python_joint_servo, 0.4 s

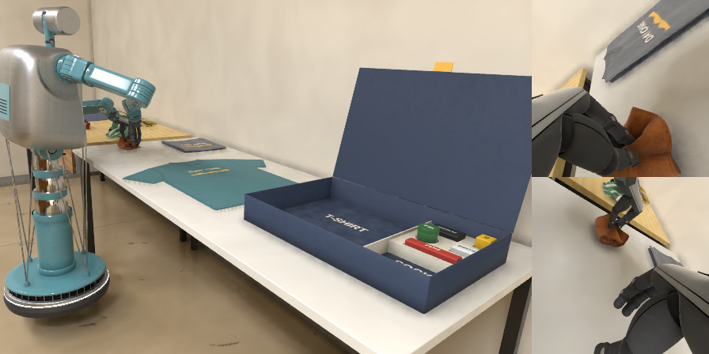R joints 70 63 -96 133 38 -46 38, 356 -160 98, 0 0 -100, 68 73 0, 49, tips 15 15 124, 21 79 125, 4 78 125. L joints 41 29 -65 111 6 -88 74, 467 119 58, 5 1 -100, -99 -16 -6, 2, tips 15 -34 125, 22 -50 126, 3 -50 125. Torso joints 343. Base. Camera -680 -1990 506, 71 65 -27, 68 -73 5
right.servo_j([1.216, 1.103, -1.684, 2.325, 0.667, -0.798, 0.667])
right.gripper.move(0.049)
right.move_thumb(0.015, 0.015, 0.124)
right.move_index(0.021, 0.079, 0.125)
right.move_middle(0.004, 0.078, 0.125)
left.servo_j([0.718, 0.509, -1.130, 1.942, 0.099, -1.543, 1.295])
left.gripper.move(0.002)
left.move_thumb(0.015, -0.034, 0.125)
left.move_index(0.022, -0.050, 0.126)
left.move_middle(0.003, -0.050, 0.125)
torso.move(0.343)
base.move(0.000, 0.000, 0.000)

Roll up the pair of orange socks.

left.servo_j([0.764, 0.491, -1.067, 1.915, 0.266, -1.599, 1.227])
left.gripper.move(0.000)
left.move_thumb(0.017, -0.057, 0.117)
left.move_index(0.019, -0.036, 0.119)
left.move_middle(0.004, -0.044, 0.122)
